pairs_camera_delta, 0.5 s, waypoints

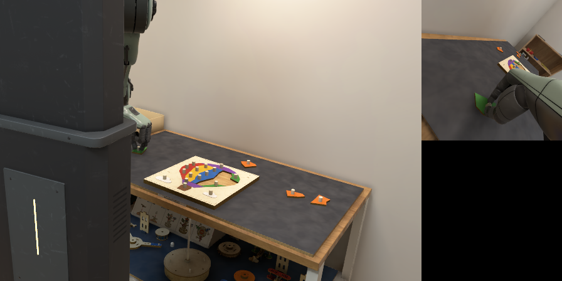R -280 21 1570, -8 94 32, 96 16 -24, 0, tips 19 41 148, 22 69 150, 8 52 89, -13 48 79. Base. Camera 579, 8 -94 -32

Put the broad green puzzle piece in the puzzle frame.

position x=+1 y=-15 z=-5 grip=-1 thumb thumb_x=+1 thumb_y=+7 thumb_z=-2 index index_x=+1 index_y=-7 index_z=-2 middle middle_x=+0 middle_y=+0 middle_z=-6 ring ring_x=+0 ring_y=+0 ring_z=-4
